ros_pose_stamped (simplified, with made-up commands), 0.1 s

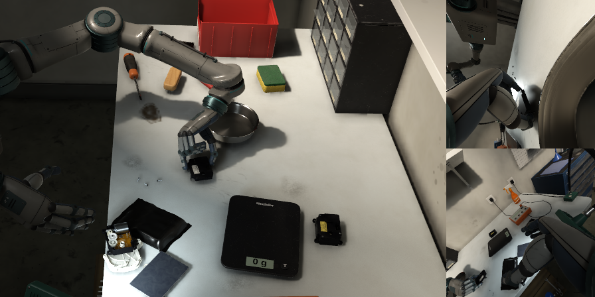R 460 -105 263, 32 84 -43, 86 -45 -23, 93, tips 15 -10 122, 21 103 119, 4 105 123, -13 105 119, -28 101 98. L 553 313 17, 39 -51 -76, 78 62 -1, 33, tips 15 -10 122, 15 -79 123, 7 -37 87, -9 -31 78, -18 -32 70. Camera 937 -813 1141, -20 72 -67, 94 34 8
right_pose: {position: {x: 0.4596, y: -0.1048, z: 0.2632}, orientation: {x: -0.753, y: -0.386, z: -0.394, w: 0.357}}
right_gripper: {position: 0.0931}
right_thumb: {thumb_x: 0.0148, thumb_y: -0.0097, thumb_z: 0.1220}
right_index: {index_x: 0.0213, index_y: 0.1034, index_z: 0.1191}
right_middle: {middle_x: 0.0039, middle_y: 0.1051, middle_z: 0.1229}
right_ring: {ring_x: -0.0126, ring_y: 0.1054, ring_z: 0.1195}
right_little: {little_x: -0.0284, little_y: 0.1015, little_z: 0.0984}
left_pose: {position: {x: 0.5528, y: 0.3128, z: 0.0171}, orientation: {x: 0.408, y: 0.846, z: -0.154, w: 0.307}}
left_gripper: {position: 0.0330}
left_thumb: {thumb_x: 0.0148, thumb_y: -0.0097, thumb_z: 0.1218}
left_index: {index_x: 0.0150, index_y: -0.0787, index_z: 0.1228}
left_middle: {middle_x: 0.0065, middle_y: -0.0367, middle_z: 0.0866}
left_ring: {ring_x: -0.0086, ring_y: -0.0314, ring_z: 0.0783}
left_little: {little_x: -0.0184, little_y: -0.0325, little_z: 0.0702}

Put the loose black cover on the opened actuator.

left_gripper: {position: 0.0162}
left_thumb: {thumb_x: 0.0158, thumb_y: -0.0217, thumb_z: 0.1208}
left_index: {index_x: 0.0160, index_y: -0.0657, index_z: 0.1218}
left_middle: {middle_x: 0.0065, middle_y: -0.0347, middle_z: 0.0836}
left_ring: {ring_x: -0.0086, ring_y: -0.0304, ring_z: 0.0742}
left_little: {little_x: -0.0173, little_y: -0.0315, little_z: 0.0682}
